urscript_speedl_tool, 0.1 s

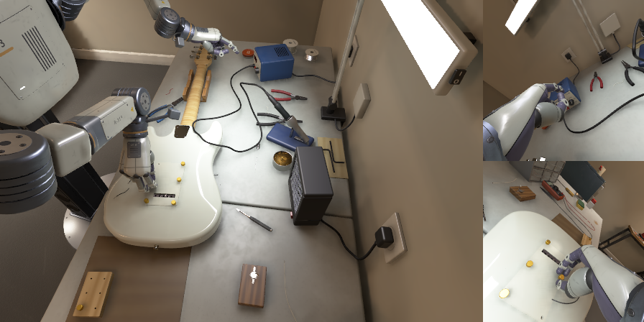R -251 635 418, 1 100 0, 2 0 -100, 10, tips 13 34 124, 24 56 125, 6 61 125, -10 43 56, -22 42 51. L -79 579 938, 36 93 9, -90 37 -22, 0, tips 33 -78 94, 29 -110 121, 5 -40 64, -10 -37 59, -22 -37 54. Base. Camera 716, 0 79 61, 100 0 0

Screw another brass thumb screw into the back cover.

speedl(in_tool([0.000, 0.000, 0.000, 0.01, 0.00, -1.96]), a=5) # right
rq_move(208) # right
set_thumb([0.000, 0.000, 0.000]) # right
set_index([0.000, 0.000, 0.000]) # right
set_middle([0.000, 0.000, 0.000]) # right
set_ring([0.005, -0.012, 0.017]) # right
set_little([0.005, -0.006, 0.022]) # right
speedl(in_tool([0.000, 0.000, 0.000, 0.00, 0.00, 0.00]), a=5) # left
rq_move(255) # left
set_thumb([0.000, 0.000, 0.000]) # left
set_index([0.000, 0.000, 0.000]) # left
set_middle([0.000, 0.000, 0.000]) # left
set_ring([0.000, 0.000, 0.000]) # left
set_little([0.000, 0.000, 0.000]) # left
set_base([0.000, 0.000, 0.00])
